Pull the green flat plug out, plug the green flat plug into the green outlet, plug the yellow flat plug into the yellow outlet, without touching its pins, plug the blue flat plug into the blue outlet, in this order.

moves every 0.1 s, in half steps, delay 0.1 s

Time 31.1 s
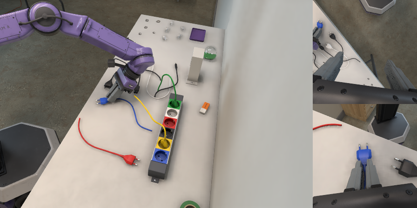C547 R465673415438573472459500591011e424597424 L427593477500600500448500586094e352558508

R464498484487492528500
R477500488492494519500
R487500493496498509494
R494500498499498504494
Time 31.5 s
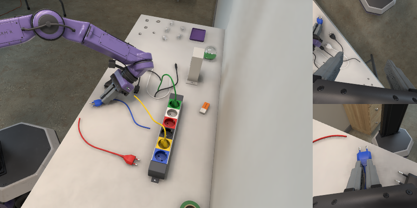C547 R461673412431564466456500590007e425600423 L427593477500600500448500586094e352558508

R497502498499500502500
R498502499
hold
hold
R491492496501504496500
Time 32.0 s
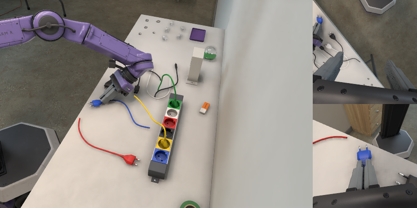C547 R461673412430563466456500590006e425600422 L427593477500600500448500586094e352558508

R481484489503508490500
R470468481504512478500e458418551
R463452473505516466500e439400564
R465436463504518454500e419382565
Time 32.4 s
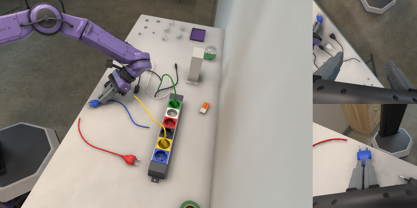C547 R458671411433567469460501591006e420590428 L428593477500600500448500586094e352558508

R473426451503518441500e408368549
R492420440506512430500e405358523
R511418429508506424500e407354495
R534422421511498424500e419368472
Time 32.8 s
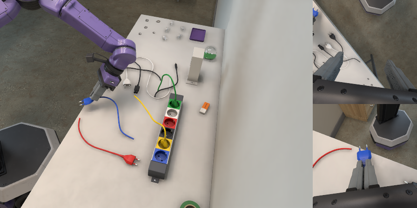C547 R454660404454586477470510595006e406570434 L427593477500600500448500586094e352558508

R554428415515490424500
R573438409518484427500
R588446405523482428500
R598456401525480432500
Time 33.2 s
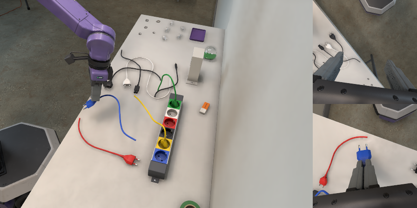C547 R462650391492598484470513595006e398554426 L427593477500600500448500586094e352558508

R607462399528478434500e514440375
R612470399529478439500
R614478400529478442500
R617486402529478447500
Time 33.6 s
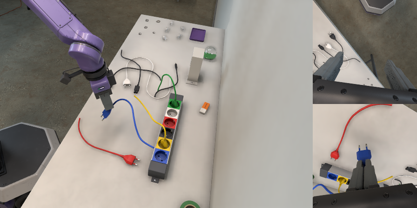C547 R478644376527596500464510593006e401545405 L427593477500600500448500586094e352558508

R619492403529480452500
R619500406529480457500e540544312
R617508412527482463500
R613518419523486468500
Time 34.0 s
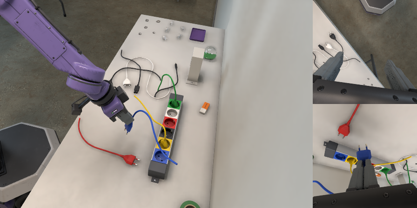C547 R496643362548586519455505589006e407549376 L427593477500600500448500586094e352558508

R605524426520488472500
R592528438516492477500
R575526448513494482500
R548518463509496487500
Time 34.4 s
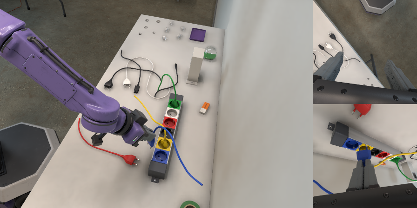C547 R512647351557576531450503586006e414564360 L427593477500600500448500586094e352558508

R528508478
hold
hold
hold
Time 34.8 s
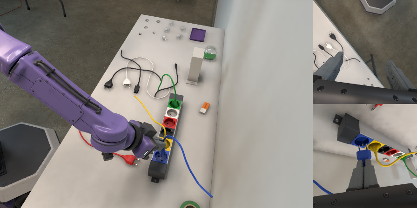C547 R516649348559573534448502586006e415568357 L427593477500600500448500586094e352558508

hold
R498502499505500494500
R498504499507500487500
R497512500509500484500
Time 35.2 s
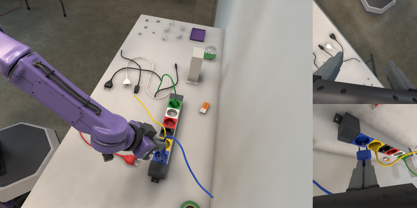C547 R516649347561571535449502586006e415569355 L427593477500600500448500586094e352558508

R497520500508500486500
R497530500
R500534500504500495500
R500534500
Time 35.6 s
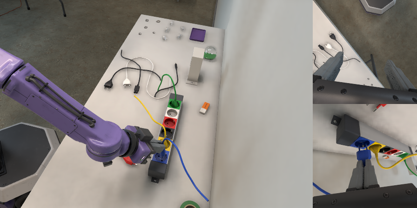C547 R516653347565566537449502586006e413572351 L427593477500600500448500586094e352558508

R500532500
R498532499
R500530500e508518499
R500532500
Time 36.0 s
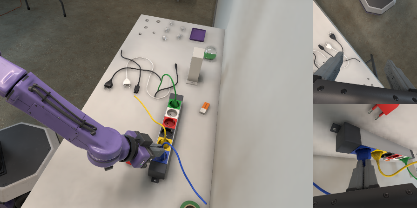C547 R516657347566565538449502586006e414575349 L427593477500600500448500586094e352558508

R497534500
R500534500
R498532499
hold
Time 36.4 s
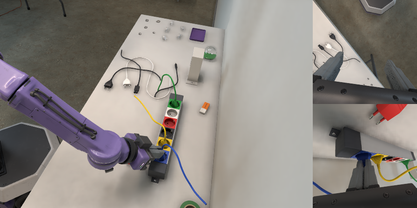C547 R516660348567564538449503586006e415577348 L427592477500600500448500586094e352558508

hold
R501510498
R500500500
R500498500
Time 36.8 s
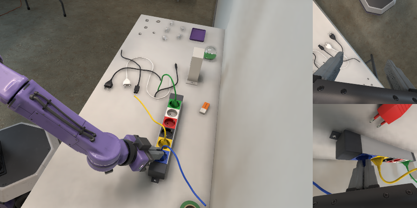C547 R516661347567564538449502586006e414578348 L427593477500600500448500586094e352558508

hold
hold
hold
R500498500500500500516
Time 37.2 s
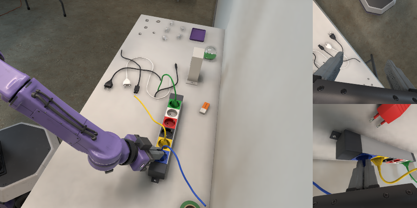C547 R516661347566565538449502586006e415577349 L427593477500600500448500586094e352558508

hold
hold
hold
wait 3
R491488496
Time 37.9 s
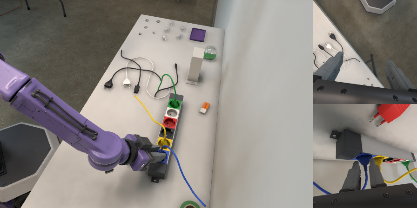C547 R516661347566565538449502586022e415577349 L427593477500600500448500586094e352558508

R481474492500500500506
R470456483
R462440480500500500508
R456426476e465434511
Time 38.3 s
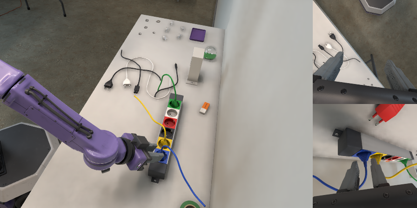C547 R513655345566565538449502586036e411572348 L427593477500600500448500586094e352558508

R453414473499500502508e469426527
R453408473e474426543
R456408476500500500506e478430551
R461416479e484444550
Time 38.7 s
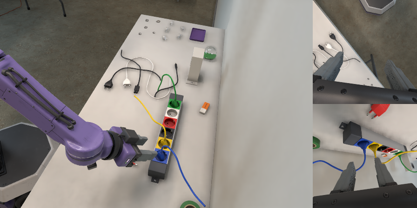C547 R505642341566565538449502586050e407561353 L427593477500600500448500586094e352558508

R468428482e489456546
R479452488
hold
R497490498
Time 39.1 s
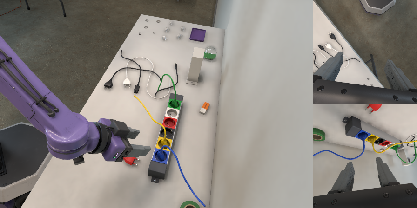C547 R501633339566565538449502586050e405555359 L427593477500600500448500586094e352558508

hold
hold
hold
hold
